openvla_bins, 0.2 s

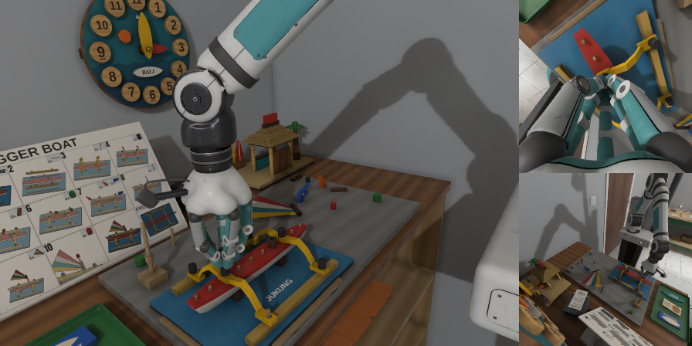R -58 130 553, 6 94 34, 58 -31 75, 6, tips 0 -11 148, 10 -3 151, 6 9 152, -7 10 149, -9 -3 152. Base. Camera 432, -6 -94 -35

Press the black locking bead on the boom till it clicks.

128 129 128 128 128 128 0 128 128 127 125 129 126 126 125 126 130 126 126 131 130 126 128 128 128
